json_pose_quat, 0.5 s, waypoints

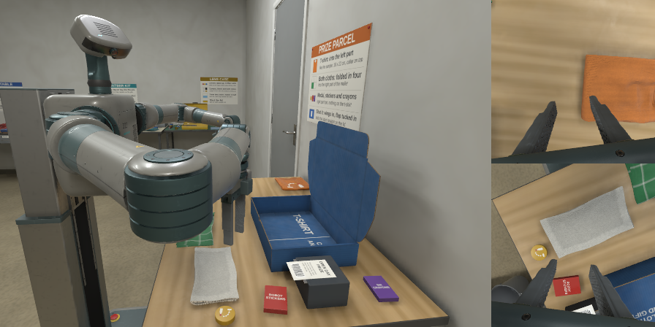R 443 -259 932, 0 0 -100, 50 86 0, 59. L 492 457 891, 0 1 -100, -22 98 1, 60. Base. Camera 386 -908 1302, 13 96 -26, 99 -13 1
{"right": {"position": [0.443, -0.259, 0.932], "rotation": [0.001, -0.260, -0.966, -0.001], "gripper": 0.059}, "left": {"position": [0.492, 0.457, 0.891], "rotation": [0.000, -0.110, 0.994, 0.003], "gripper": 0.060}, "base": [0.000, 0.000, 0.000]}

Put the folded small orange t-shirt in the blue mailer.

{"left": {"position": [0.486, 0.499, 0.823], "rotation": [-0.002, -0.010, 1.000, 0.019]}}
